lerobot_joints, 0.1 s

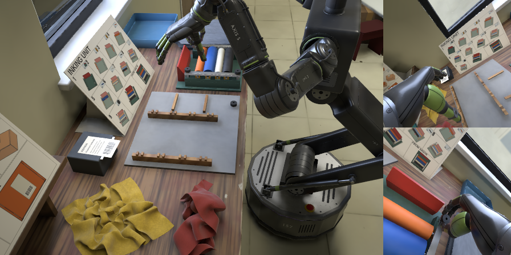R joints 107 28 -104 95 71 -61 62, 562 -59 92, 1 0 -100, 97 23 1, 17, tips 15 30 124, 24 61 125, 6 63 125, -9 40 60, -21 39 55. L joints 126 75 -75 97 83 -107 31, 401 447 329, 1 0 -100, -97 -25 -1, 96, tips 15 12 123, 21 -106 124, 4 -106 125, -13 -107 122, -28 -104 102. Torso joints 284. Base. Camera 53 1219 829, 29 -68 -67, -93 -36 -5
{"right_j1.pos": 106.6, "right_j2.pos": 28.3, "right_j3.pos": -104.3, "right_j4.pos": 95.5, "right_j5.pos": 71.2, "right_j6.pos": -61.3, "right_j7.pos": 61.9, "right_grip.pos": 17, "right_thumb_x.pos": 14.6, "right_thumb_y.pos": 30.3, "right_thumb_z.pos": 123.9, "right_index_x.pos": 23.9, "right_index_y.pos": 61.3, "right_index_z.pos": 124.8, "right_middle_x.pos": 5.5, "right_middle_y.pos": 62.6, "right_middle_z.pos": 125.4, "right_ring_x.pos": -9.5, "right_ring_y.pos": 39.9, "right_ring_z.pos": 60.2, "right_little_x.pos": -20.9, "right_little_y.pos": 39.5, "right_little_z.pos": 55.0, "left_j1.pos": 126.2, "left_j2.pos": 75.0, "left_j3.pos": -75.4, "left_j4.pos": 96.8, "left_j5.pos": 83.0, "left_j6.pos": -107.3, "left_j7.pos": 31.2, "left_grip.pos": 100, "left_thumb_x.pos": 15.0, "left_thumb_y.pos": 12.0, "left_thumb_z.pos": 123.1, "left_index_x.pos": 21.1, "left_index_y.pos": -105.6, "left_index_z.pos": 124.2, "left_middle_x.pos": 4.0, "left_middle_y.pos": -106.2, "left_middle_z.pos": 125.3, "left_ring_x.pos": -12.5, "left_ring_y.pos": -106.9, "left_ring_z.pos": 121.5, "left_little_x.pos": -28.1, "left_little_y.pos": -104.4, "left_little_z.pos": 102.2, "t1.pos": 284.2, "forward.pos": 0.0, "left.pos": 0.0, "turn_left.pos": 0.0}

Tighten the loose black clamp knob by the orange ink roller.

{"right_j1.pos": 108.4, "right_j2.pos": 20.6, "right_j3.pos": -106.6, "right_j4.pos": 92.9, "right_j5.pos": 68.8, "right_j6.pos": -76.1, "right_j7.pos": 88.7, "right_grip.pos": 2, "right_thumb_x.pos": 16.7, "right_thumb_y.pos": 45.5, "right_thumb_z.pos": 119.2, "right_index_x.pos": 22.6, "right_index_y.pos": 54.9, "right_index_z.pos": 122.4, "right_middle_x.pos": 5.4, "right_middle_y.pos": 54.1, "right_middle_z.pos": 122.1, "right_ring_x.pos": -9.7, "right_ring_y.pos": 40.5, "right_ring_z.pos": 57.6, "right_little_x.pos": -20.9, "right_little_y.pos": 40.0, "right_little_z.pos": 53.2, "left_j1.pos": 126.0, "left_j2.pos": 75.2, "left_j3.pos": -75.4, "left_j4.pos": 97.1, "left_j5.pos": 83.0, "left_j6.pos": -107.1, "left_j7.pos": 31.3, "left_grip.pos": 100, "left_thumb_x.pos": 15.0, "left_thumb_y.pos": 12.0, "left_thumb_z.pos": 123.1, "left_index_x.pos": 21.1, "left_index_y.pos": -105.6, "left_index_z.pos": 124.2, "left_middle_x.pos": 4.0, "left_middle_y.pos": -106.2, "left_middle_z.pos": 125.3, "left_ring_x.pos": -12.5, "left_ring_y.pos": -106.9, "left_ring_z.pos": 121.5, "left_little_x.pos": -28.1, "left_little_y.pos": -104.4, "left_little_z.pos": 102.2, "t1.pos": 285.5, "forward.pos": 0.0, "left.pos": -0.1, "turn_left.pos": 0.0}
